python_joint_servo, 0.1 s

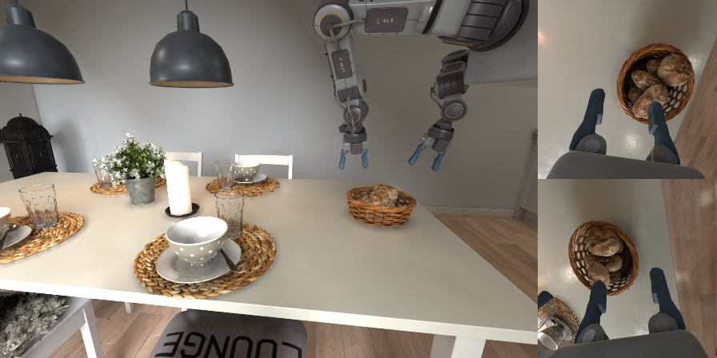R joints 83 -16 65 110 77 31 69, 222 38 198, 29 9 -95, -50 -84 -23, 60. L joints 108 52 28 120 24 15 115, 325 235 193, 23 -22 -95, -49 -87 9, 60. Torso joints 627. Base. Camera -345 803 379, 90 -35 -27, -37 -93 -1
right.servo_j([1.444, -0.278, 1.139, 1.912, 1.341, 0.543, 1.207])
right.gripper.move(0.060)
left.servo_j([1.884, 0.899, 0.497, 2.097, 0.421, 0.259, 2.004])
left.gripper.move(0.060)
torso.move(0.627)
base.move(0.000, 0.000, 0.000)

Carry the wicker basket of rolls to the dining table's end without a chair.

finish()
